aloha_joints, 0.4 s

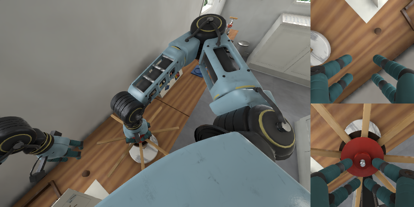R joints 107 32 -109 137 -86 73 30, 274 -66 291, -1 0 -100, -30 -96 1, 31, tips 18 -24 131, 19 24 131, -19 11 127, -19 -11 127. L joints 73 61 -80 129 -99 92 132, 368 192 279, -1 0 -100, 43 90 0, 33, tips 19 25 131, 19 -25 131, -19 -24 131, -19 25 131. Torso joints 819. Base. Camera 114 -40 739, 48 -33 -81, -56 -83 0
[1.276, 1.058, -1.389, 2.250, -1.725, 1.602, 2.307, 0.30, 0.019, 0.025, 0.131, 0.019, -0.025, 0.131, -0.019, -0.024, 0.131, -0.019, 0.025, 0.131, 1.862, 0.550, -1.897, 2.387, -1.508, 1.275, 0.516, 0.28, 0.018, -0.024, 0.131, 0.019, 0.024, 0.131, -0.019, 0.011, 0.127, -0.019, -0.011, 0.127, 0.819, 0.000, 0.000, 0.000]

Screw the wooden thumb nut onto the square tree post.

[1.085, 1.206, -1.540, 2.180, -1.967, 1.328, 1.606, 0.30, 0.019, 0.025, 0.131, 0.019, -0.025, 0.131, -0.019, -0.025, 0.131, -0.019, 0.025, 0.131, 1.946, 0.759, -1.838, 2.349, -1.369, 1.384, 0.441, 0.38, 0.018, -0.030, 0.131, 0.019, 0.030, 0.131, -0.019, 0.028, 0.131, -0.019, -0.028, 0.130, 0.819, 0.000, 0.000, 0.000]
